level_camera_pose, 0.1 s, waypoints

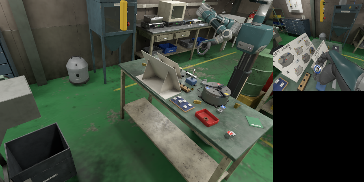R 560 480 1277, -45 81 -37, -64 0 77, 28, tips 15 24 124, 23 66 125, 6 67 125, -10 43 56, -22 42 51. Base. Camera 1618, 3 58 82, 100 -6 0
R640620569455581463436500577028t500500500i500500500m500500500r500500500l500500500 B500500500

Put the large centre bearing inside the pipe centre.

R640620569456581463436500577012t502516496i500492498m500491496l501499500 B508531492
